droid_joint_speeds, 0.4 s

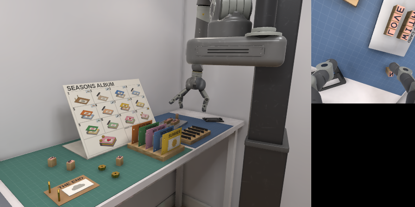R joints 61 51 1 119 18 11 -94, 299 -373 903, 8 1 -100, 98 19 8, 109, tips 0 -66 177, 30 125 157, 0 66 179, -30 125 157. Torso joints 957. Base. Camera -97 837 1176, 46 -87 -20, -88 -47 1

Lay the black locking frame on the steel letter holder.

[0.31, 0.28, -0.11, -0.49, -0.43, 0.33, -0.66, 0.21, 0.000, 0.000, 0.000, 0.000, 0.000, 0.000, 0.000, 0.000, 0.000, 0.000, 0.000, 0.000, 0.002, 0.000, 0.000, 0.000]
